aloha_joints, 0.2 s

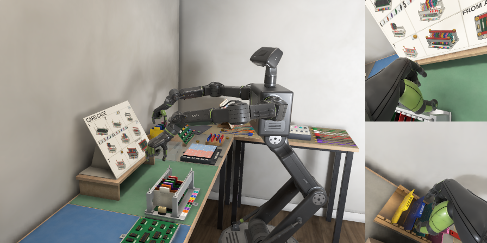R joints 86 47 -90 68 -117 58 -133, 657 -359 130, 0 1 -100, 96 -29 -1, 39, tips 15 10 124, 15 84 125, 6 44 74, -10 40 66, -22 39 59. L joints 100 49 -112 86 63 -54 64, 616 315 134, 2 1 -100, -97 -24 -2, 39, tips 15 -9 124, 15 -83 125, 7 -43 74, -10 -40 66, -22 -39 60. Torso joints 407. Base. Camera 480 1730 702, 1 -97 -26, -100 -1 2
[1.747, 0.862, -1.960, 1.504, 1.092, -0.942, 1.120, 0.41, 0.015, -0.009, 0.124, 0.015, -0.083, 0.125, 0.007, -0.043, 0.074, -0.010, -0.040, 0.066, -0.022, -0.039, 0.060, 1.500, 0.812, -1.577, 1.195, -2.045, 1.015, -2.322, 0.41, 0.015, 0.010, 0.124, 0.015, 0.084, 0.125, 0.006, 0.044, 0.074, -0.010, 0.040, 0.066, -0.022, 0.039, 0.059, 0.407, 0.000, 0.000, 0.000]

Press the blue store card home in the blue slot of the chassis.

[1.747, 0.862, -1.960, 1.504, 1.092, -0.942, 1.119, 0.41, 0.015, -0.009, 0.124, 0.015, -0.083, 0.125, 0.007, -0.044, 0.073, -0.010, -0.041, 0.066, -0.021, -0.039, 0.059, 1.492, 0.805, -1.577, 1.168, -2.040, 1.000, -2.338, 0.32, 0.015, 0.015, 0.124, 0.015, 0.078, 0.125, 0.006, 0.044, 0.074, -0.010, 0.041, 0.066, -0.021, 0.039, 0.059, 0.407, 0.000, 0.000, 0.000]
